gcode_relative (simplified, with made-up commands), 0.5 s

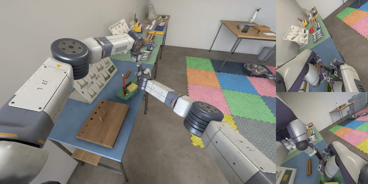R 796 151 898, 57 70 -44, 77 -63 0, 1, tips 18 35 108, 19 57 109, 6 45 63, -10 43 56, -22 42 51. L 795 151 954, -2 0 -100, -99 -11 2, 1, tips 18 -35 106, 18 -57 109, 7 -44 63, -10 -42 56, -22 -42 51. Head 12 44. Camera 130 17 1350, 71 15 -69, 20 -98 0

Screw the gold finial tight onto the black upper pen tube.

T1 G91 G1 X0.0 Y0.1 Z0.0 A0.0 B0.0 C0.0 S0.0
T2 G91 G1 X0.6 Y-0.8 Z0.0 A-0.7 B0.1 C-22.9 S0.0
T2 M100 (ring) -0.9 -0.7 -0.7
